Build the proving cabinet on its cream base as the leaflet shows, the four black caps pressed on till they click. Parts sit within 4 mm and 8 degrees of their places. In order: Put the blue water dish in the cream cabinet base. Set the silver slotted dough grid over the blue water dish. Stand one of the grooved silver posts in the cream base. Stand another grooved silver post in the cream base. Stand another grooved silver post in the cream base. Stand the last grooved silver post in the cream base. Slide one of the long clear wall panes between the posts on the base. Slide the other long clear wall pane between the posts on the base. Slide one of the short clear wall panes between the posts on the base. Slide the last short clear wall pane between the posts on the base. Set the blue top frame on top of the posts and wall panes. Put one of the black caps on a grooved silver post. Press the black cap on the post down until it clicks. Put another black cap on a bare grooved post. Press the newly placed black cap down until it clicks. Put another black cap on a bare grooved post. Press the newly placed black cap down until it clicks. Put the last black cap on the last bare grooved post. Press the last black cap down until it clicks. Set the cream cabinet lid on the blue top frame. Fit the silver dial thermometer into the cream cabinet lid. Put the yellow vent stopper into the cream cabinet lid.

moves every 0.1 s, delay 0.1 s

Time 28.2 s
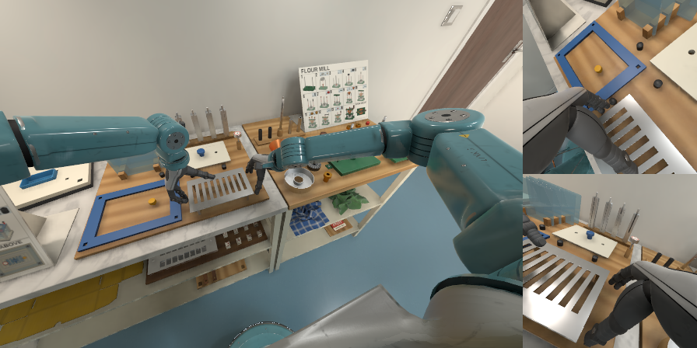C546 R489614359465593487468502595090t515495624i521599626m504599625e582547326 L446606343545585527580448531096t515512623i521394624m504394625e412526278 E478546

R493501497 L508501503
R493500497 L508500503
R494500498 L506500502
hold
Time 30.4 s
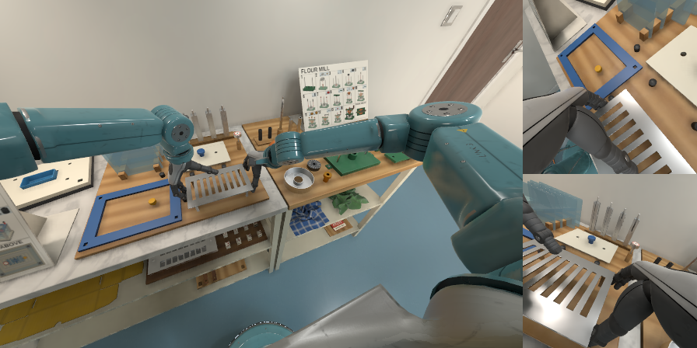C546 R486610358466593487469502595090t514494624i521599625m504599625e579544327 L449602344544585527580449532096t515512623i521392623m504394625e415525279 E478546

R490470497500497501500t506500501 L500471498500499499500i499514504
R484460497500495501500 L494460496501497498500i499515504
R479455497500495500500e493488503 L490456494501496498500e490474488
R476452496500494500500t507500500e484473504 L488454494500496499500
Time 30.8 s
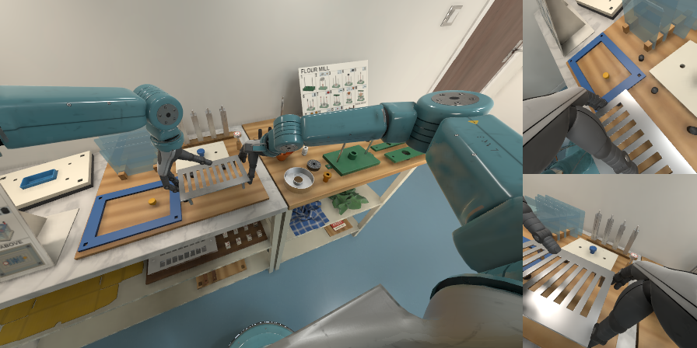C546 R482597358466593486466502594090t514494625i521599625m504599625e579540327 L446589343543585529578448534096t515512623i521394624m504394625e412520277 E478546

R476452496500494500500 L489453493500496499500
R475451497500494500500t507500500 L489452493500496499500
R475453496500494500500t507500500 L488453494500496499500
R476452496500494500500 L488454495501496498500
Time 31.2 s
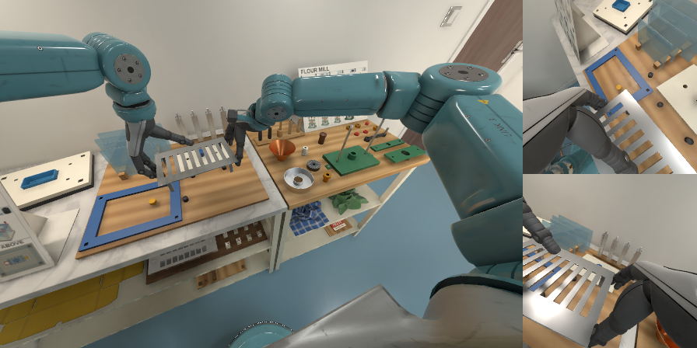C546 R474578358468593483459502591090t514494624i521599625m504599625e573530329 L439570340541586532576449540096t515512623i521394624m504394625e408509271 E478546

R476452496500494500500t508501500 L488453494501496498500
R475452495500494500500e477477499 L488453493500495499500e501480487
R476453495500494500500i503501501e476477498 L489454494500496499500e503487494
R478456496500495501500e477480497 L491458495501497499500e503485491
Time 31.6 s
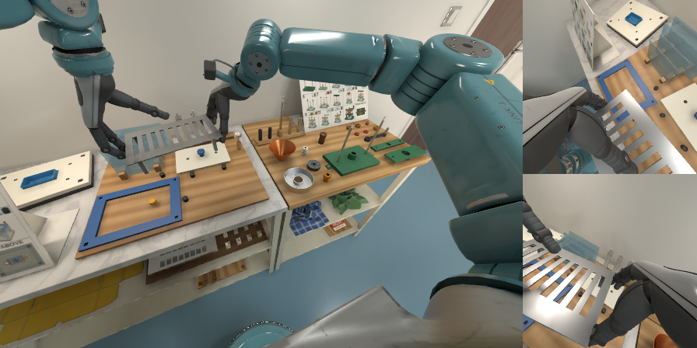C546 R465558357469593481452503588089t515495624i521599625m504599625e565522329 L431550337538585535573449546096t515512623i521394624m504394625e406501265 E478546

R480462496500495501500 L492464496501497499500i499514503e505484492
R483469495501496500500t507500501i503498500 L494470497501497499500i499515503
R487479495501497500500i503499500 L497480498i499515504
R491489496t506501501i503498500 L501490500i499516504
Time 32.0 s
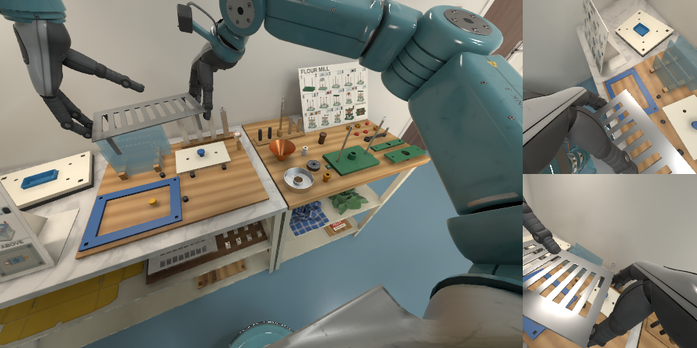C546 R459544357470593479448502585091t516493624i521600626m504599625e557515328 L426536335537585537570448549096t515512623i521395624m504394625e407496262 E478546

hold
Rt503502501i501499500m500499500 Li499516504
Rt501506501i500497501m500498500
Rt501510502i500494501m500496500 B501501500
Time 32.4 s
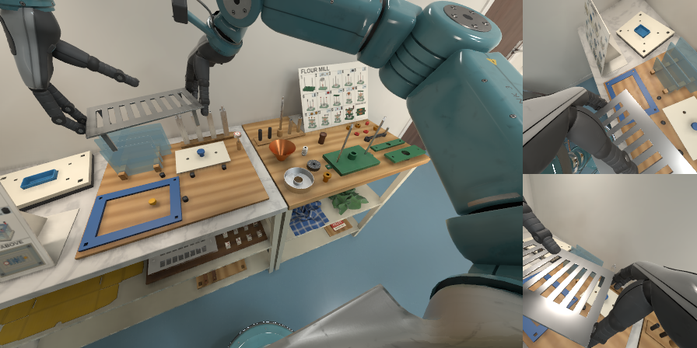C546 R459543356470593479447502585090t513494625i521600625m504599625e556514327 L426535334537585537570448550096t515512623i521395624m504394625e407495261 E478546

Rt503511502i501493502 L504500502i499515503 B502505500
Ri502494501 B504512499
Rt504503500i502497500m500500501 B506519497
Rt504498500i503499500m500502500 Li500514503 B508526496
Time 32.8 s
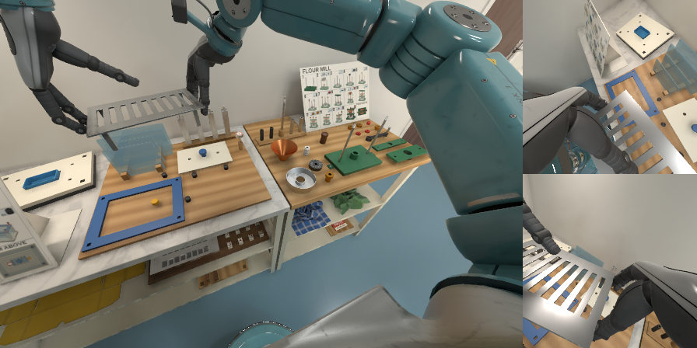C546 R459543356470593479448502585078t511503626i518596626m504596625e556514327 L426535334537585537570448550096t515512623i520398625m504394625e408495261 E478546

Rt504496499i503500500 Li500512503 B511532496
Rt504496500i503501501 B513539496
Rt504496499i503501500m500501500 Li500513503 B515545495
Rt504496500 B516550494
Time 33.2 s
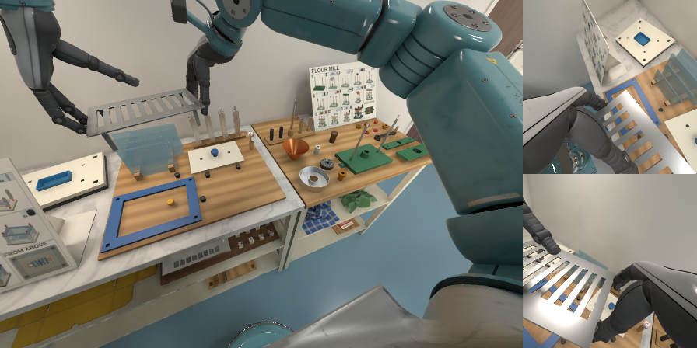C546 R458543356470593479448502585082t511500625i518598626m504597625e558514327 L426535334537585537570448550096t515512623i521397625m504394625e410495261 E478546

Rm500501500 B518554493
Rt504497500i503501500 B519557493
B520560492
Rt504497499 B521563492
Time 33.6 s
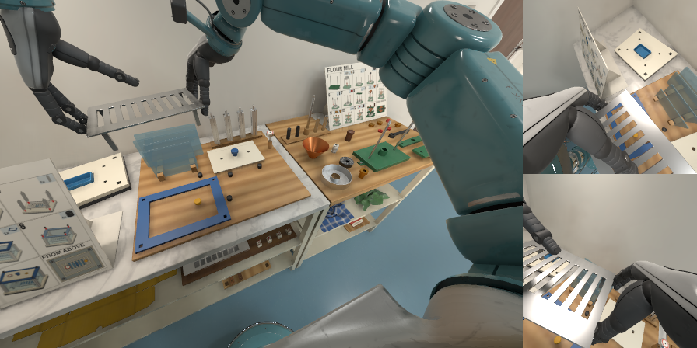C546 R459543356470593479448502585085t511498625i518598625m504598625e559514328 L426535334537585537570448550096t515512623i521397625m504394625e411495261 E478546

B522566492
Li500513503 B523567492
B523566492
B522565492
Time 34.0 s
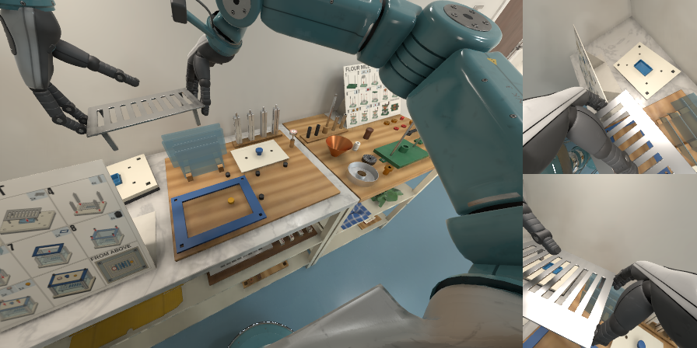C546 R459543356470593480448502585086t511497624i518598625m504598625e559514328 L426535334537585537570448550096t515512623i521397625m504394625e411495261 E478546

B521564492
B520562492
Rm500501500 B520560493
B519556493
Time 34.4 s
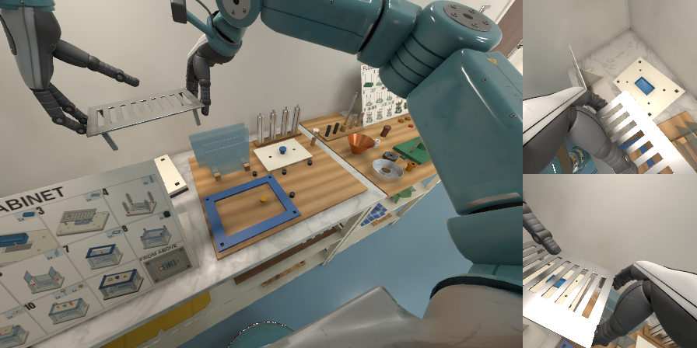C546 R459543356470593480448502585086t511497624i518598625m504598625e559514328 L426535334537585537570448550096t515512623i521397625m504394625e411495261 E478546

B517551494
B515546494
B514541495
B512535496
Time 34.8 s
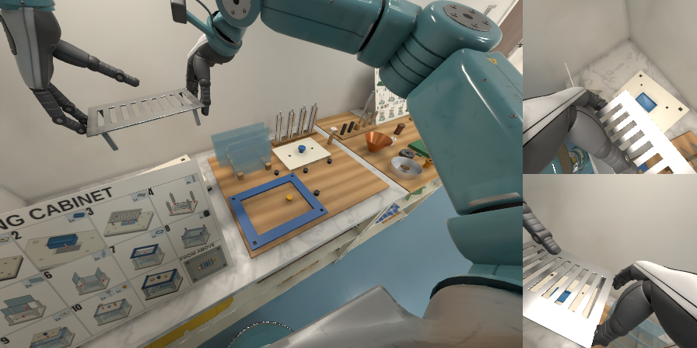C546 R459543356470593480448502585087t511497624i518599625m504599625e558514328 L426535334537585537570448550096t515512623i521397625m504394625e410495261 E478546

B509529497
B507522497
L506499501 B505515498
B503508499
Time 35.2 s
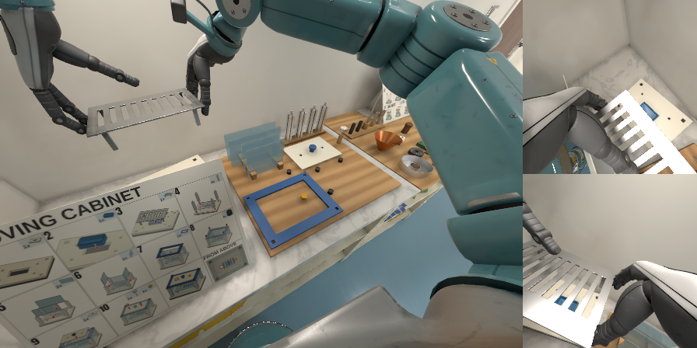C546 R459543356470593480448502585087t511497624i518599625m504599625e557514327 L426535334537585537570448550096t515512623i521397625m504394625e409495261 E478546

hold
hold
hold
hold
